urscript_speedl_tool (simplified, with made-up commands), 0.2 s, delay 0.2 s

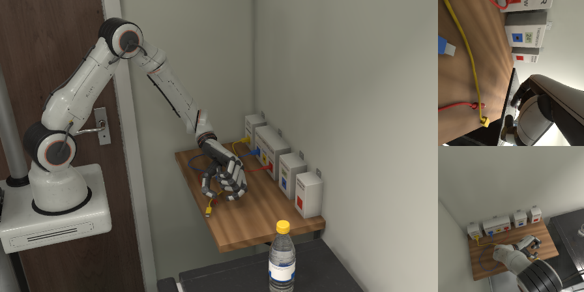R -30 875 1268, -24 58 -78, 96 0 -29, 13, tips 24 42 154, 25 91 156, 9 62 105, -14 57 94, -31 56 85. Base. Camera 936, -2 47 88, 100 4 0

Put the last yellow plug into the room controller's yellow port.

speedl(in_tool([0.009, -0.073, -0.008, -0.25, -0.01, -0.14]), a=5)
rq_move(232)
set_thumb([0.000, 0.000, 0.000])
set_index([0.000, 0.000, 0.000])
set_middle([0.000, 0.000, 0.000])
set_ring([0.000, 0.000, 0.000])
set_little([0.000, 0.000, 0.000])
set_base([0.000, 0.000, 0.00])
